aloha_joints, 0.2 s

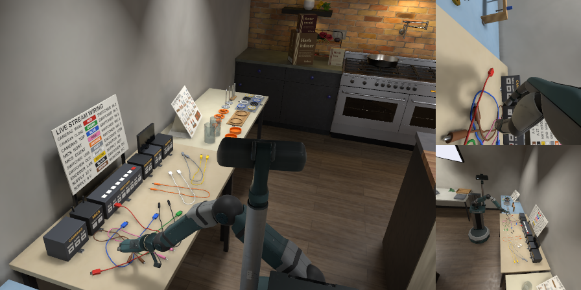R joints -79 51 89 -22 -47, 213 718 931, 53 43 -73, -43 88 20, 22, tips 15 21 124, 15 72 125, 6 43 74. Torso joints 647. Base. Camera -773 114 2043, 86 20 -48, 24 -97 3
[-1.380, 0.881, 1.561, -0.392, -0.824, 0.23, 0.015, 0.021, 0.124, 0.015, 0.072, 0.125, 0.006, 0.043, 0.074, 0.647, 0.000, 0.000, 0.000]

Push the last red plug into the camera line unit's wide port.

[-1.378, 0.883, 1.534, -0.380, -0.448, 0.23, 0.015, 0.021, 0.124, 0.016, 0.073, 0.125, 0.006, 0.044, 0.074, 0.647, 0.000, 0.000, 0.000]
